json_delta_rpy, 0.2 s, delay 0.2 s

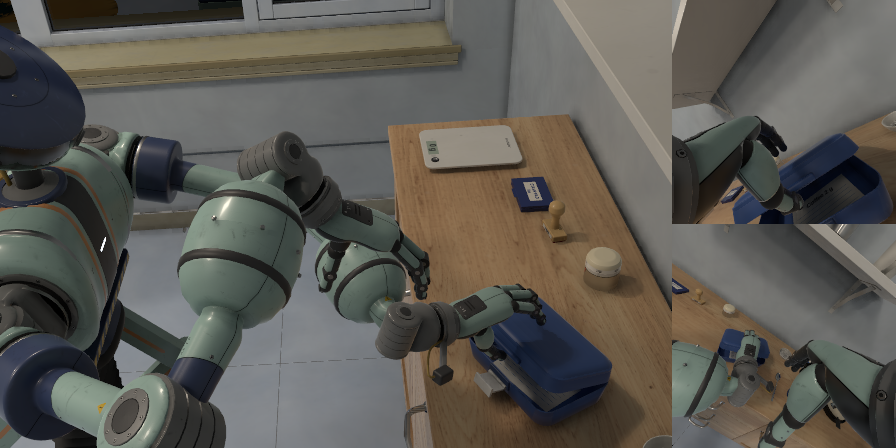R 507 -160 332, 0 0 -100, 100 0 0, 96, tips 15 -12 123, 21 106 124, 4 106 125, -13 107 122. L 732 -48 109, 55 24 -80, -72 -33 -61, 65, tips 15 -7 124, 21 -86 126, 4 -86 125, -12 -87 122. Camera 490 -932 994, -2 81 -59, 100 -2 -6

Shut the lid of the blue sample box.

{"left": {"grip": 0.66}}
